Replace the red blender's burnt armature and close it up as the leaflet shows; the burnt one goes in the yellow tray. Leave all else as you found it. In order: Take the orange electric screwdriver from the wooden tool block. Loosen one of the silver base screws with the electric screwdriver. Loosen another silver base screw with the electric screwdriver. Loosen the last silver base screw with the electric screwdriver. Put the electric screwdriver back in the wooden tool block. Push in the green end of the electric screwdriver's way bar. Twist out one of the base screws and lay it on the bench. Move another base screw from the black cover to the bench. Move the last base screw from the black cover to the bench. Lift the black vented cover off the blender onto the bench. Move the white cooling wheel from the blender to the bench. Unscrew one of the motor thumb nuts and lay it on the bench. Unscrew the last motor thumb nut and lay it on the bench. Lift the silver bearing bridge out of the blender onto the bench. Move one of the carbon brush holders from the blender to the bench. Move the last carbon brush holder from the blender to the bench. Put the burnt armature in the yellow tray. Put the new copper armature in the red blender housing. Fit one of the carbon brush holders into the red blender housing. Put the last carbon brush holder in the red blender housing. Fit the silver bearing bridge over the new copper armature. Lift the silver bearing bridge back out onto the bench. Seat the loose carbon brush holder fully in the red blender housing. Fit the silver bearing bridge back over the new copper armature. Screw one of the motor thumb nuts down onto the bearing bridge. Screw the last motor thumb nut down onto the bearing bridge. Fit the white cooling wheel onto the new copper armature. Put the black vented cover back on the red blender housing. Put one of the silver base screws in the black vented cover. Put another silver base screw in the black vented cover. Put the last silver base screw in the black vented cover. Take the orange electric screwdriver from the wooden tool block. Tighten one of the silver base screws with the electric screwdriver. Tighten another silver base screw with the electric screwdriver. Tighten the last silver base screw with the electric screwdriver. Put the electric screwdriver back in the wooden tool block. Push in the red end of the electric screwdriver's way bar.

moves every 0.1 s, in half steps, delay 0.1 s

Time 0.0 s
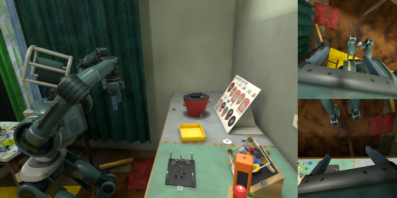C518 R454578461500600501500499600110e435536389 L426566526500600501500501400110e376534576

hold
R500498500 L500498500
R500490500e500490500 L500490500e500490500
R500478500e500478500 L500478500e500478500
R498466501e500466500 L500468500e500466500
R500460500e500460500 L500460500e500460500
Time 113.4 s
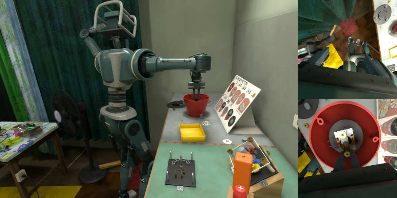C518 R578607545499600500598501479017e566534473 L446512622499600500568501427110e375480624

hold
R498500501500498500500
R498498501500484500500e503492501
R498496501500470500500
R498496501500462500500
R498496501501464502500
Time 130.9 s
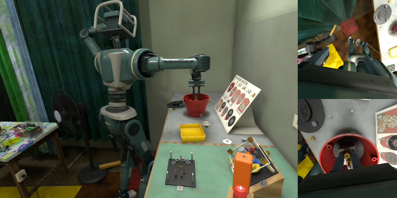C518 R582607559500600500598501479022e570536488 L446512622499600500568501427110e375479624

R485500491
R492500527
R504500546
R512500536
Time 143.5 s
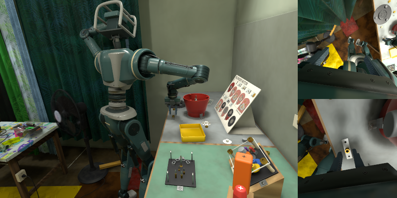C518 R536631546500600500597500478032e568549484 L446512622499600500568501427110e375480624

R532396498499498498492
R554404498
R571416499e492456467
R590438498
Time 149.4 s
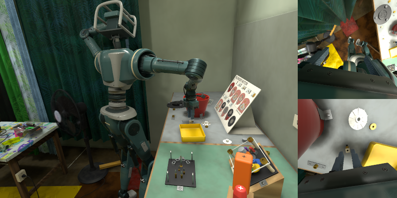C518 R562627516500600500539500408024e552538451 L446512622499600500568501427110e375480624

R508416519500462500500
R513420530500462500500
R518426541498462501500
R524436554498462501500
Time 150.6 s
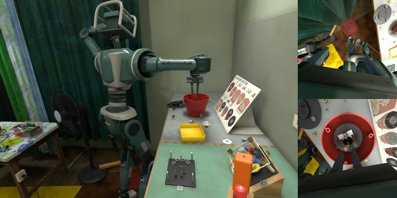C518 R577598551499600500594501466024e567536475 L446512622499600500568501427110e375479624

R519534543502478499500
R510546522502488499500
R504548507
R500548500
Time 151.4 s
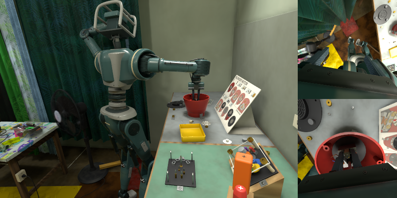C518 R581613559499600500598501479024e569542487 L446512622499600500568501427110e375480624

R500498500500500500487
hold
hold
hold
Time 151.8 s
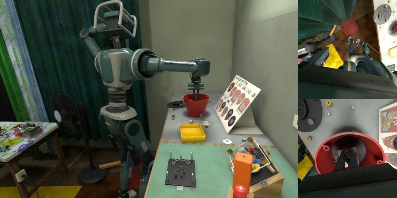C518 R581612559499600500598501479014e569542487 L446512622499600500568501427110e375479624

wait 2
R500480500
R500460500500498500500
R497444502500496500500
R486444504500490500500e502476499
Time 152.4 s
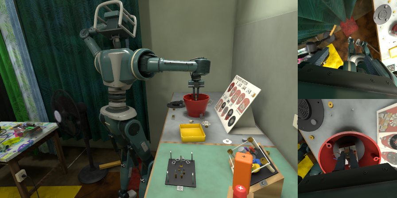C518 R581607559499600500598501480014e569541486 L446512622499600500568501427110e375479624

R453454516500476500500e503480508
R417468531500460500500e505488526
R398486538500450500500e506494539
R397504540500450500500
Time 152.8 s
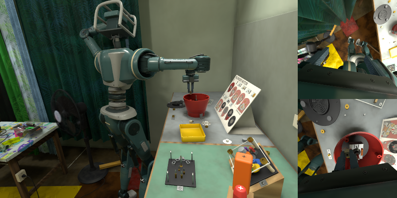C518 R566598565500600500600500505014e570537490 L446512622499600500569501427110e375479624

R404532537500450500500
R417560533500450500500
R436588526501448502500
R454602518501448502500
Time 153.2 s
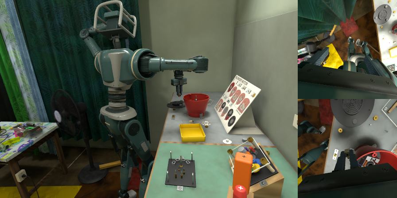C518 R550607571500600500593500537014e571540499 L446512622499600500568501427110e375480624

R473608510501452502500
R483604507502454499500
R491586504502462499500
R497564502500472500500
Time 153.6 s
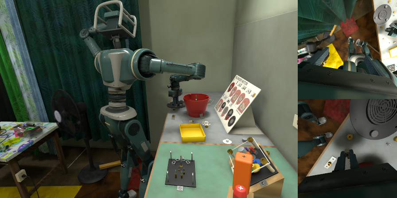C518 R545631573500600500573500569014e569552507 L446512622499600500568501427110e375480624

R500544500500484500500
R500530500
R500516500
hold
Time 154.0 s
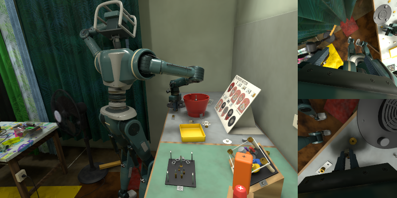C518 R544637574500600500567500574014e568555508 L446512622499600500568501427110e375480624

hold
hold
R500500500500500500500
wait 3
R500500500500500500510
hold
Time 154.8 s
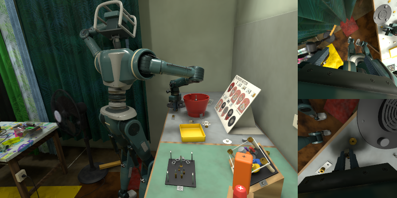C518 R544637574500600500567500574014e568555508 L446512622499600500568501427110e375480624

hold
hold
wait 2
R502480499500504500500
R502458499500510500500
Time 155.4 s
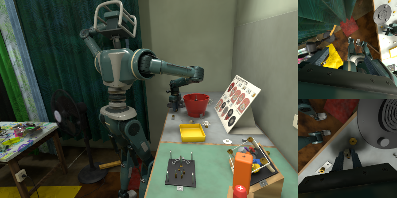C518 R544637574500600500567500574024e568555508 L446512622499600500568501427110e375480624

R503436498500520500500
R505424497500530500500
R510418493500536500500
R515420490498538501500
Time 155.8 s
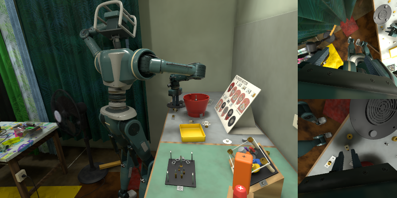C518 R545623573500600500579499562024e569550505 L446512622499600500568501427110e375480624

R522422486498538501500
R531424482500538500500
R541434475500538500500
R549444470500538500500
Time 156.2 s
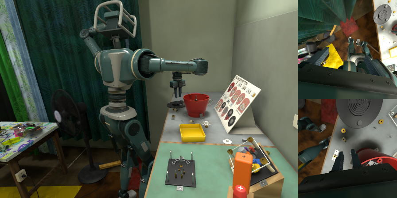C518 R550607570500600500593500538024e571543499 L446512622499600500568501427110e375480624

R559458466500538500500
R566470461500538500500e495480448
R571482458498538501500e494482447
R571490458498538501500
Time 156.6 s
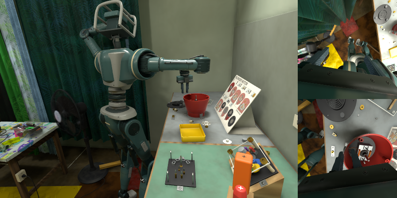C518 R563598562500600501599500510024e570538489 L446512622499600500568501427110e375479624

R572498457500538500500
R567506460500536500500
R548526471499528498500
R526542485499518498500
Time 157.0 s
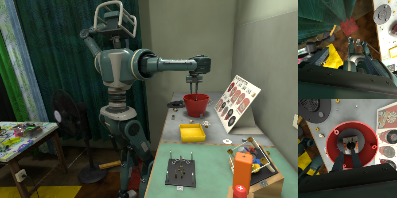C518 R577599553499600500599501484024e568537480 L446512622499600500568501427110e375480624

R510550493
R503546498
R500530500
hold
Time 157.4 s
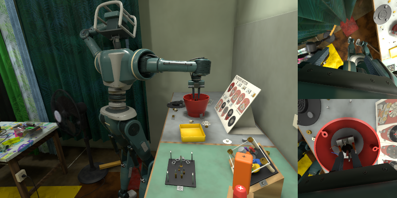C518 R580608552500600500598500478024e568540479 L446512622499600500568501427110e375480624

hold
R498500501500500500476
hold
hold
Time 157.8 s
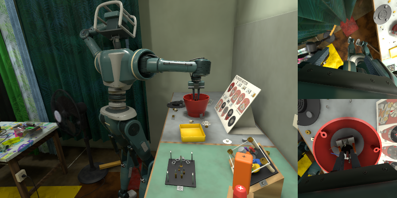C518 R579609552500600500598500478015e568541479 L446512622499600500568501427110e375480624

hold
hold
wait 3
R500478500
R500458500
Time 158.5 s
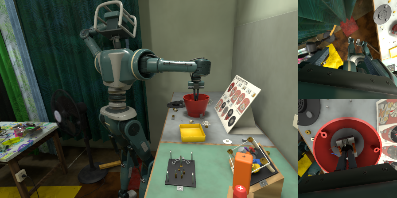C518 R579609552500600500598500478007e568541479 L446512622499600500568501427110e375480624

R500442500
R500436500
R503428501
R501426504503500501500e501472497
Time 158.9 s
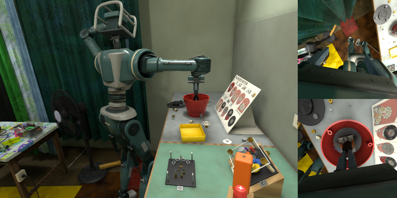C518 R579597552500600500598500478007e568538478 L446512622499600500568501427110e375480624

R493426526513498498500
R486430555525496498500
R479450584532492498500
R473470604536492496500
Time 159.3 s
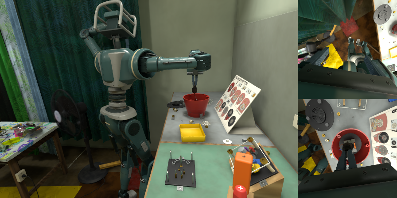C518 R578582560501599512598502480007e568533478 L446512622499600500568501427110e375479624

R471486612538494496500
R470490614540494495500
R470494614538492496500
R468496615538492496500e507514543
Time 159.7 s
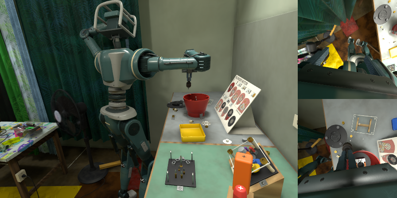C518 R572579583503592538599503486007e570535486 L446512622499600500568501427110e375479624

R470502614539492498500
R471506608538492496500
R477516589534494497500
R482522567528496498500
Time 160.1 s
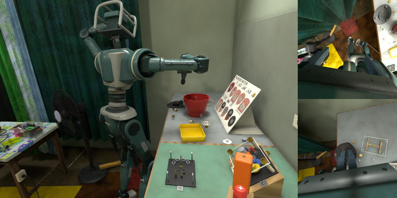C518 R566580606502579561600503493007e571539497 L446512622499600500568501427110e375479624

R492516534516498499500
hold
hold
hold
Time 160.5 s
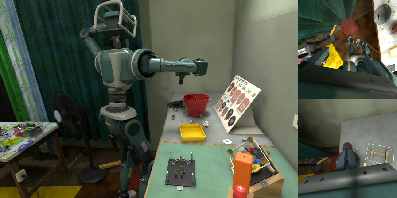C518 R564583613502573569600503495007e571544500 L446512622499600500568501427110e375479624

R500500500502500499500 B499499500
B497497500
B493494499
B489491498
B485487498
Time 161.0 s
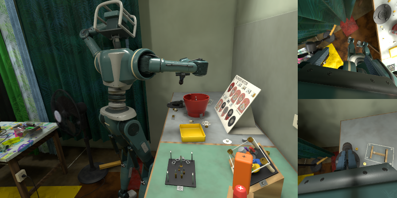C518 R564583611502573569600502495007e570544498 L446512621499600500568500427110e375479622

B482484498
B478480497
B475478496
B471475496
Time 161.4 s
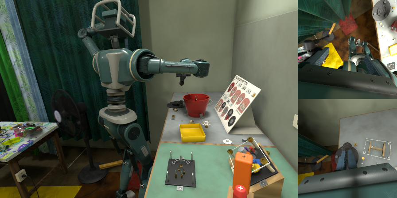C518 R564583600503573569600502494007e569544488 L446512611499600500568500427110e375479613

B469473496
B466470496
B464468496
B461466495
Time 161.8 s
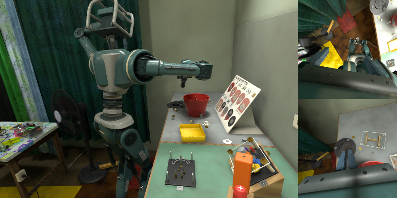C518 R563583582504573569600502493007e567544469 L445512594499600500567501426110e374479597

B459465494
B457463494
B456461494
B455461495
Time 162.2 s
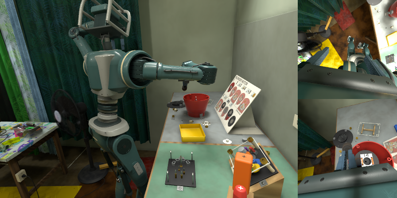C518 R561583558505573569600502491007e564544445 L444512571499600500566501425110e373479575

R500498500 B454460494
B453460494
B453459494
B454460494
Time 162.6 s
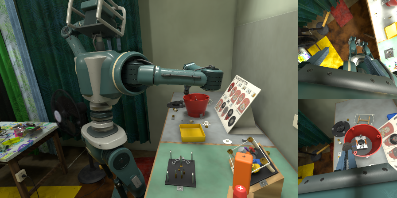C518 R559583530506573569599502489007e559544417 L442512546499600500565501424110e371479551

B454460494
B455461494
B456461494
B457462494
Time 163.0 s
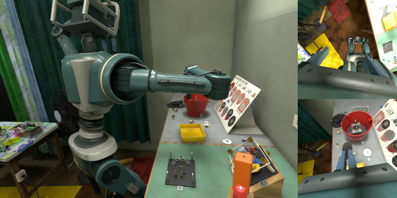C518 R556583503507573568599502488007e555544390 L439512520499600500563501422110e369479527

B458464495
B461466495
B464468495
B466470495
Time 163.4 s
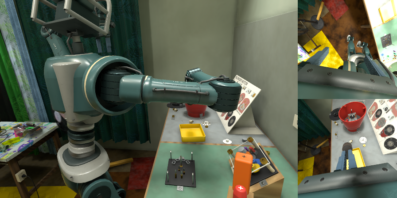C518 R554583477508572568599502486007e550544365 L437512497499600500562501421110e366479505

B468473496
B471475497
B474478497
B478480497
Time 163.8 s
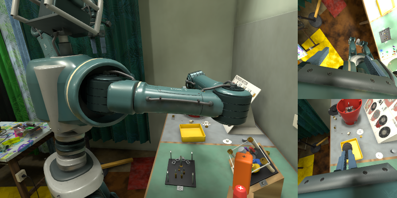C518 R551583458509572568599502485007e546544346 L435512479499600500561501421110e364479488

B482484497
B485487498
B489490499
B493493499
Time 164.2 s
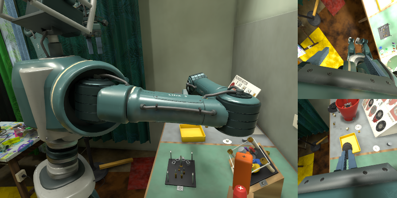C518 R550583447509572568599502484007e544544334 L433512468499600500560501420110e363479478

B496497499
hold
hold
hold
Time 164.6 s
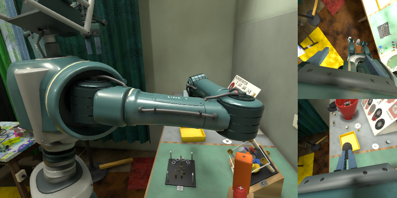C518 R549583444510573568599502484007e543544331 L433512466499600500560501420110e362479476

hold
hold
hold
R502504532506498498500
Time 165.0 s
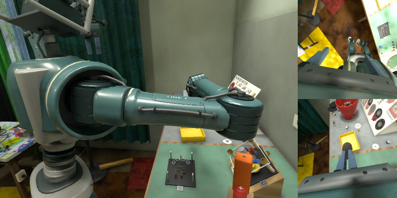C518 R549583444510573568599502484007e543544332 L433512466499600500560501420110e362479476

R506514563512498497500
R506536582515498497500
R506554585515496497500
R505568580517496496500
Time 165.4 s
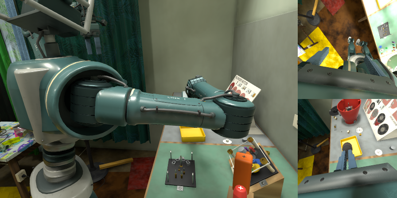C518 R550587455510568573599502485007e543548340 L433512466499600500560501420110e362479476

R505574573517498496500
R504584560517498496500
R502588547517496496500
R502582528515496497500
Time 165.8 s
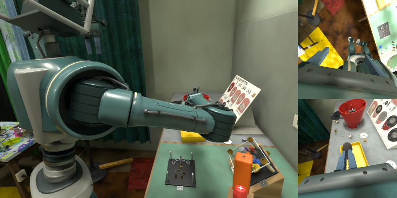C518 R551602470509559580599501488007e539558352 L433512466499600500560501420110e362479476

R502564513511498498500e485526517
R501536504506500498500e492512510
R501512502e498504504
Re500502500
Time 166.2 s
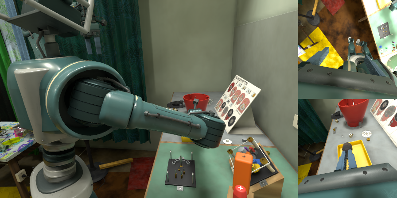C518 R552616474509553584599500490007e536565357 L433512466499600500560501420110e362479476

hold
R500500500
R504516499
R507534500
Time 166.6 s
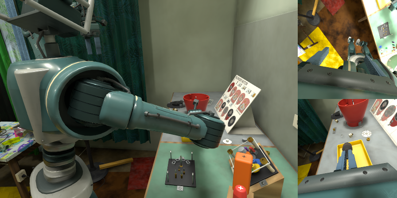C518 R552616474509553584599500489007e536565357 L433512466499600500560501420110e362480476

R510542501
R510538501
R507532500
R502524499
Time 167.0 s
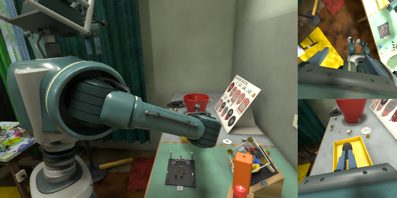C518 R554624474509553584599500489007e534567360 L433512466499600500560501420110e362480476

R502510499
hold
hold
hold
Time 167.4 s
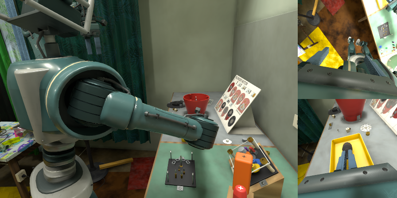C518 R554627474509553584599500489007e533568361 L433512466499600500560501420110e362480476

R498500501500500500516
hold
hold
hold
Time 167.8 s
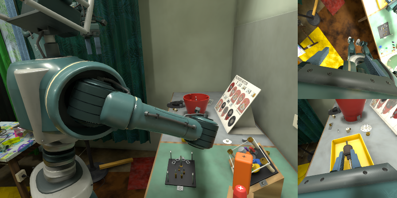C518 R554627475509553584599500489024e533568361 L433512466499600500560501420110e362480476

hold
hold
R498480482
R497456466
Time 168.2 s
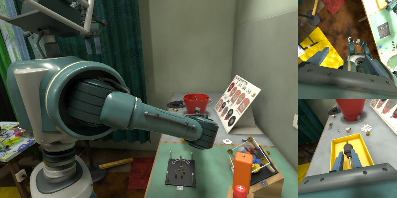C518 R554627474509553584599500489023e533568361 L433512466499600500560501420110e362480476

R503436457501510504500e515500435
R508430458499520510500e502518434
R519432445496528512500
R527434425496534515507
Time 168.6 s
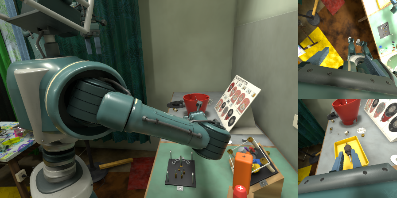C518 R555614465514554583598504480023e536568349 L433512466499600500560501420110e362479476

R532444407497540517500
R534452399497540517500
R533462394497540517500
R533468394498540518500e496476421
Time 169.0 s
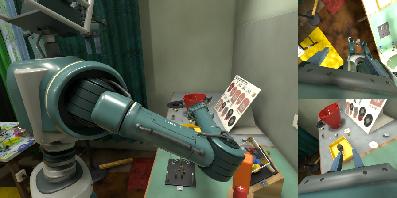C518 R561602446530559575588514454030e535568332 L433512466499600500560501420110e362479476

R532474393496540519500
R533476390495538518500
R532480388495538518500
R532482388496540519500
